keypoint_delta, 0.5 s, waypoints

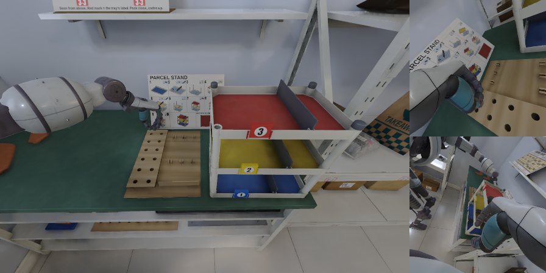R 523 192 196, 0 100 0, -95 0 33, 33, tips 21 31 153, 29 85 155, 6 85 154. L -250 478 614, -2 100 3, -69 1 -72, 12, tips 20 -40 153, 34 -72 155, 9 -73 154. Base. Head -1 42. Camera 593, 0 67 74, 100 0 0

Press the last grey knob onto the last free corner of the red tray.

R500500501500500500500500499i500500499 L568420423513500503495500485t505467487i496520492m499514493 B500500500 E501500
